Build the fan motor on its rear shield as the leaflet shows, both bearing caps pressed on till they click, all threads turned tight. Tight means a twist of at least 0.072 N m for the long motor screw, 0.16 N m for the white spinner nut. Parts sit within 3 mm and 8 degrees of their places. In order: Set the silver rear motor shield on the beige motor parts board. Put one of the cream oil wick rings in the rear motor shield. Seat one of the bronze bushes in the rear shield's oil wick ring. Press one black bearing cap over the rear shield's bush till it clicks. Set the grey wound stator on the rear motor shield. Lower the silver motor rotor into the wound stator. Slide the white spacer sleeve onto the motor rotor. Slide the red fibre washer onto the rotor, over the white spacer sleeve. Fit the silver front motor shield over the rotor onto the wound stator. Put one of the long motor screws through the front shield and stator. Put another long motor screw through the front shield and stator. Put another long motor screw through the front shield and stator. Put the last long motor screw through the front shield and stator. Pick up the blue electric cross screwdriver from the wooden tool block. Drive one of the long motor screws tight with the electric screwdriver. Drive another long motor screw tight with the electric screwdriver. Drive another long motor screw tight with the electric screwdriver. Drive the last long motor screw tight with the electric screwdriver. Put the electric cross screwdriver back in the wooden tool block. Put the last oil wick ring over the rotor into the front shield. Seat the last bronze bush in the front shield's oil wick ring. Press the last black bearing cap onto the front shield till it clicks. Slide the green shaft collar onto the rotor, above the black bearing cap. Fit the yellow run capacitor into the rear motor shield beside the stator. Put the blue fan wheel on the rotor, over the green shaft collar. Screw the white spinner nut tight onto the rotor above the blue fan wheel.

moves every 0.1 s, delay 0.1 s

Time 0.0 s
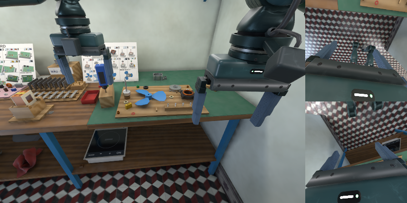C533 R539544298500600500400499505110e609501273 L457538336499600500600501495110e405495283

hold
R500498500 L500498500
R500494500e500494500 L500494500e500494500
R500488500e500487500 L500488500e500487500
R500482500e500481500 L500482500e500481500
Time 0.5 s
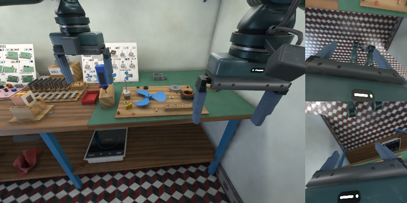C533 R539544298500600500400499505110e609501273 L457538336499600500600501495110e405495283

R500478500e500479500 L500478500e500479500
R500473500e499477500 L500473500e501477500
R500474500e499477500 L500474500e501477500
R500477500e500478500 L500477500e501478500
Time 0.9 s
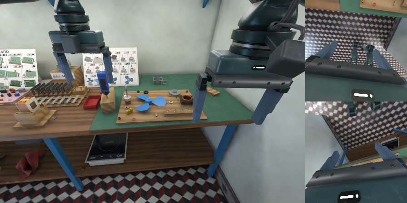C533 R539542298499600500400499505110e609502273 L457537336499600500600501495110e406496283

R500480500e500479500 L500480500e500479500
R500479500e500479500 L500479500e500479500
R500481500e500480500 L500481500e500480500
R500481500e500480500 L500481500e500480500
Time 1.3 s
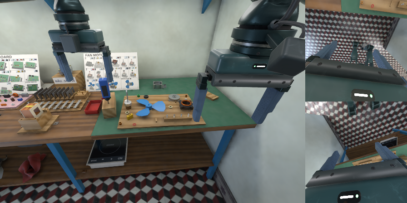C533 R539542298500600500400499505110e609500273 L457537336499600500600501495110e406495283

R500480500e500480500 L500480500e500480500
R500479500e500480500 L500479500e500480500
R500480500e500480500 L500480500e500480500
R500481500e500480500 L500481500e499480500
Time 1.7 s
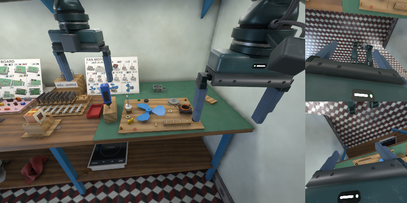C533 R539542298499600500400499505110e609500273 L457536336499600500600501495110e406495283

R500480500e500480500 L500480500e500480500
R500480500e500480500 L500480500e500480500
R500480500e500480500 L500480500e500480500
R500484500e501481500 L500484500e499481500
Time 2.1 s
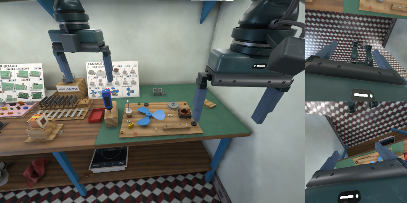C533 R539542298500600500400500505110e609500273 L457537336499600500600501495110e406495283

R500489500e501484501 L500489500e498483500
R500495500e501491501 L500495500
hold
hold
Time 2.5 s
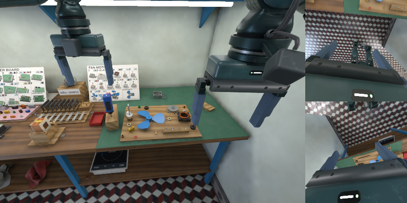C533 R539545298500600500400499505110e609501273 L457539336499600500600501495110e405495283

hold
hold
R500499500
B504501501
B513503503
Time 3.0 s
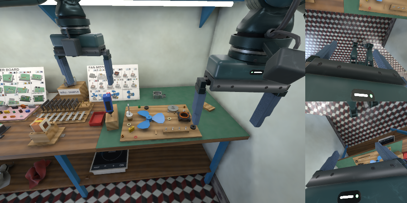C533 R539544298500600500400499505110e609501273 L457539336499600500600501495110e405495283

B524505506
B534508509
B542510511
B550512513
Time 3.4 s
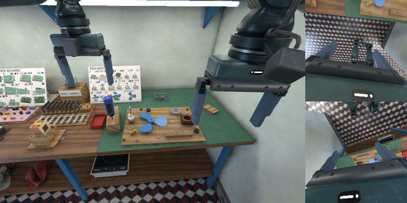C533 R539544298499600501400499505110e609501273 L457539336499600500600501495110e405495283

B557513515
B562514517
B565515517
B566516517
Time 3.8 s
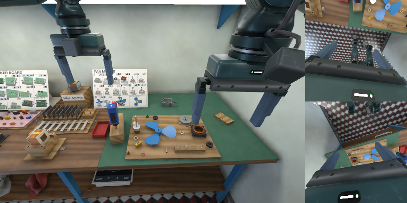C533 R539544298499600501400499505110e609501273 L457539336499600500600501495110e405495283

B564516517
B562515517
B559514515
B553512514
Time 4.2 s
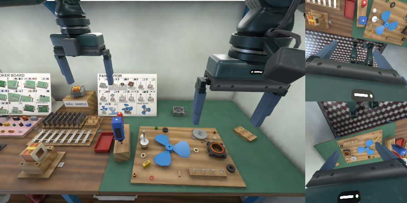C533 R539544298500600500400500505110e608501276 L457539336499600500600500495110e405495285

B546510512
B538509510
B529507507
B518504505
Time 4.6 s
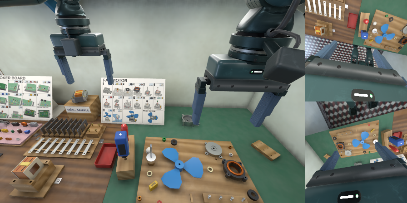C533 R539544298500600500400500505110e609501273 L457539336499600499600501495110e405495282

hold
hold
hold
hold
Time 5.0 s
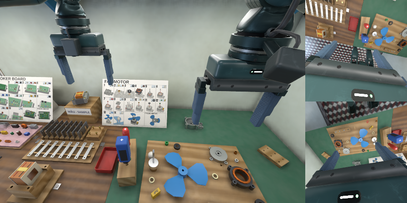C533 R539544298500600500400500505110e609501273 L457539336499600499600501495110e405495283

hold
hold
hold
hold
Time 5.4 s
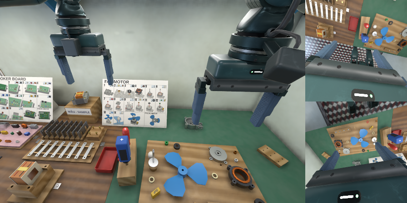C533 R539544298500600500400499505110e609501273 L457539336499600500600501495110e405495283

R500504500e500504500 L500504500e500504500
R500511500e500511500 L500511500e500511500
R500519500e500518500 L500519500e500518500
R500524500e500522501 L500524500e499522500
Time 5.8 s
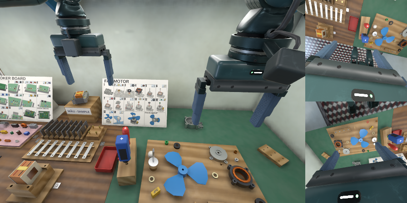C533 R539544298499600501400499505110e609501273 L457539336499600500600501495110e405495283

R500525500e501523501 L500525500e499523501
R500523500e500522500 L500523500e499522501
R500521500e500521500 L500521500e500521500
R500521500e500521500 L500521500e500521500
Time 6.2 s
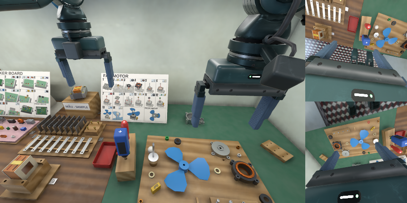C533 R539546298500600500400499505110e609503273 L457540336499600500600501495110e405497283

R500521500e500521500 L500521500e500521500
R500519500e500520500 L500519500e500520500
R500513500e499517499 L499513500e502517499
R500506500e499510499 L500506500e502510499
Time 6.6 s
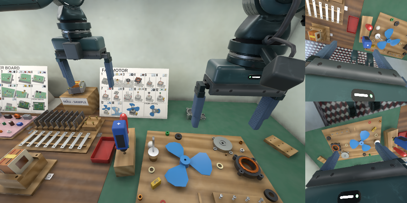C533 R539546298499600500400499505110e609502273 L457540336499600500600501495110e405496283

R500501500 L500501500
hold
hold
hold
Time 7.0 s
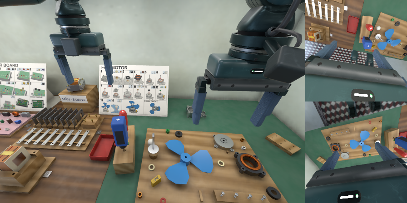C533 R539544298500600501400499505110e609501273 L457538336499600500600501495110e405495283

R502506509498509500484
R505512519496518500500
R507517528495526501500
R507520534494531502500e498508508
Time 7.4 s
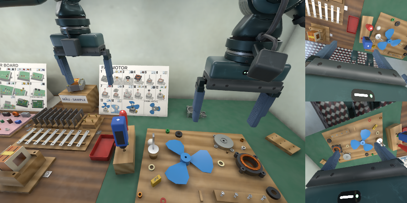C533 R540547302499600498402500518100e609502274 L457539336499600500600501495110e405495283

R507521536494533503500e497508509
R507521537494534504500e498510509
R507521537495534505500
R507521538496534505500
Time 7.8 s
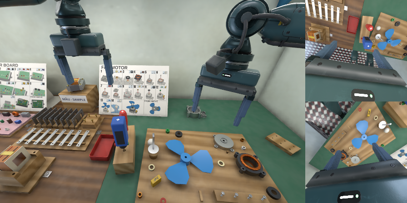C533 R543555317492599490421500561094e608506278 L457539336499600500600501495110e405495283

R507521538496533506500
R506521539497534506500
R506521539498534506500e500510506
R506520539499534507500e500509505
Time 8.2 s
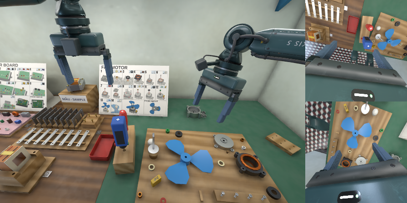C533 R546566336476597491468501595094e607513283 L457538336499600500600501495110e405495283

R507520540500534508500e500511505
R507521540501534507500
R507520541502533507500
R508520541503534507500
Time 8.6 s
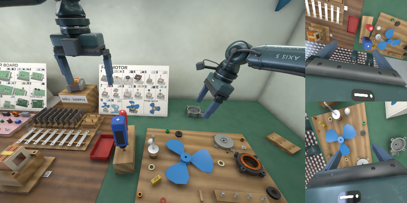C533 R549575353465594506518501598094e606518286 L457538336499600500600501495110e405495283

R509521542504534507500
R509520542505534506500
R510520542506534505500
R510519542506534505500e486500510
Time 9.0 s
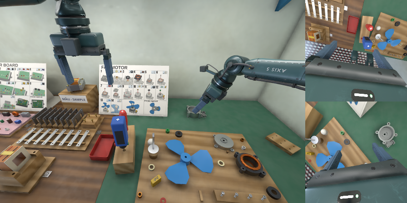C533 R553583369464590526559500581094e605521288 L457538336499600500600501495110e405495283

R511519542507534504500e481499513
R512518542508534503500e479505515
R512519542508534503500e476513517
R512519541508534502500e471519520
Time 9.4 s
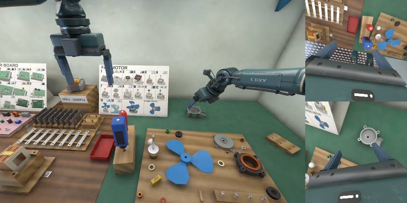C533 R558592387478584549591500542094e598523294 L457539336499600500600501495110e405495283

R513519539508534500500e468527520
R512519535508531500500e463528519
R507521524506521500500e469524512
R502520512504510499500e481518506
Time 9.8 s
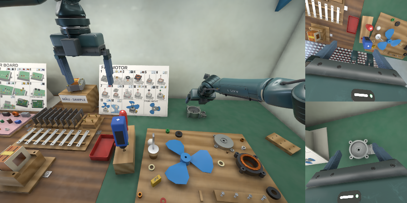C533 R564602405506578563599501490094e581536303 L457539336499600500600501495110e405495283

R501515504
R500509501
R500504500500500500500
hold
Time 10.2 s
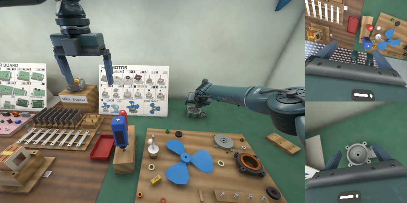C533 R564607406510576564599500485094e579539304 L457539336499600500600501495110e405495283

hold
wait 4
R499503498
R499507497500499500500
R499514497e504510499 Le500500500
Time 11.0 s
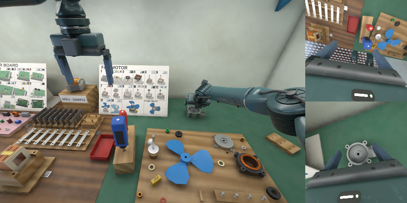C533 R563609406509577564599500485094e580540304 L457539336499600500600501495110e405495283

R500519497e502515500
R500519498
R500515500
R500510500
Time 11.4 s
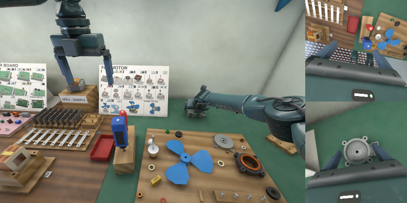C533 R563617405509576564599500486094e579546304 L457539336499600500600501495110e405495283

R500505500
R500502500
hold
hold
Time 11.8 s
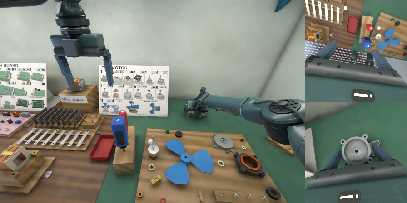C533 R563618405509576564599500486094e579547304 L457539336499600500600501495110e405495283

R500500500500500500477
hold
hold
hold
hold
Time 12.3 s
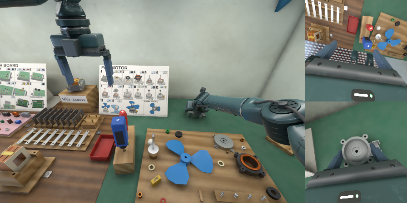C533 R563618405509576564599500486080e579547304 L457539336499600500600501495110e405495283

hold
R500491500
R499483498500498499500
R498480488500491499500
R497484474500482500500
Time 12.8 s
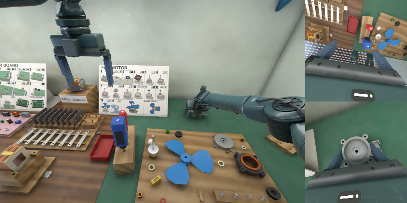C533 R563615404509576564599500487079e580544303 L457539336499600500600501495110e405495283

R495489462499475500500
R493493454499470500500
R491495450499468500500
R491495450499467500500
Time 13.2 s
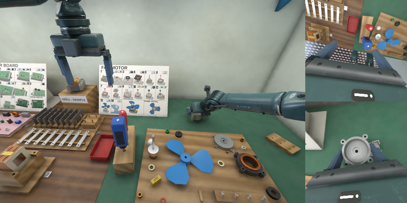C533 R561610389487577563598499521079e600535295 L457539336499600500600501495110e405495283

R490496449499467501500
R490495449499467501500
R491496450500468501500
R492498453500470501500
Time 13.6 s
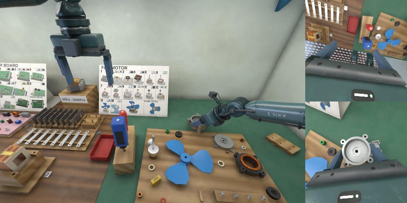C533 R557607365457577547574500568079e619539278 L457539336499600500600501495110e405495283

R495506468500480501500
R498513486500490500500e503506497
R499514496
R500508500500499500500
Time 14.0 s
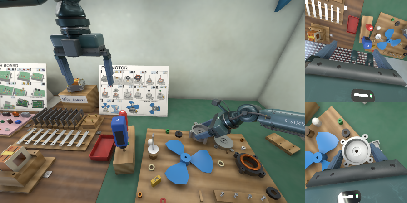C533 R556610354447577535555500584079e622542275 L457539336499600500600501495110e405495283

R500503500
R500500500
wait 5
R500500500
R500501500
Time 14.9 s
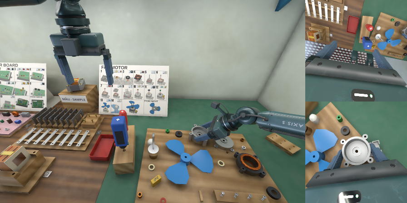C533 R555612354446577535555500584079e622542275 L457539336499600500600501495110e405495283

R500503500
R500503500
R500503499
R500503499
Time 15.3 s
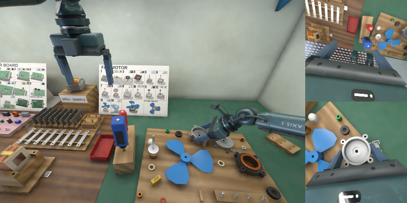C533 R555613354446577535555500584079e622543275 L457539336499600500600501495110e405495283

R501504500
R501504500
R500499499
R500499499
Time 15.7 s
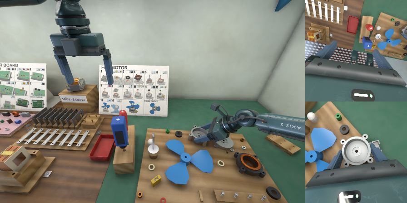C533 R556614354446576536555500584079e622544275 L457539336499600500600501495110e405495283

hold
hold
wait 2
R500500500500500500513
hold
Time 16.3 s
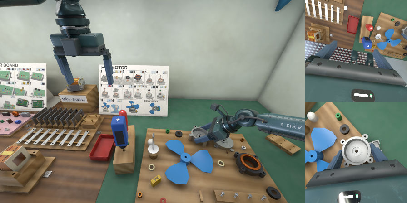C533 R556614354446577535555500584079e622543275 L457539336499600500600501495110e405495283

hold
R500500500
R500496500
R500487500
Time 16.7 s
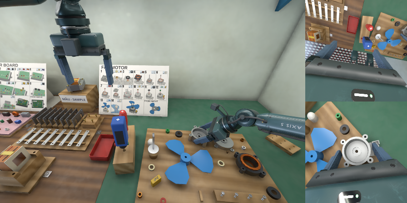C533 R556614354446577535555500584092e622543275 L457539336499600500600501495110e405495283

R500478499
R498471498
R492472495498502498460
R483480490496504495460
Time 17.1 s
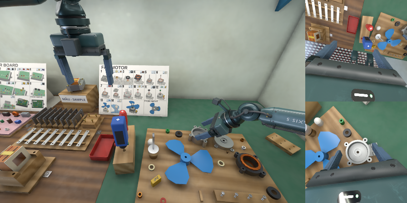C533 R555605354446577535555500584092e623540274 L457539336499600500600501495110e405495283

R473491484494506492460
R465502479492508489460
R459507475491510487468
R457509473490510488500e460474532
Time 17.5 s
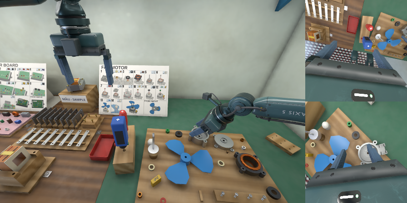C533 R544600347458585532561500579059e618530279 L457539336499600500600501495110e405495283

R456509472489510488500e455478532
R456509472489511488500e451484531
R455508472489511489500e446489529
R455508471488510490500e444493525
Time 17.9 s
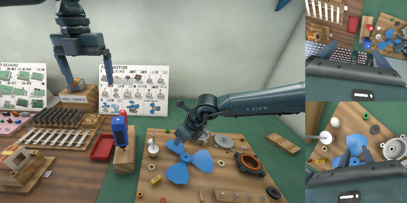C533 R523605333481596521573499568036e593520295 L457538336499600500600501495110e405495283

R456508471488510491500
R455508470487510491500
R462510475489508493500
R476516485493504496500
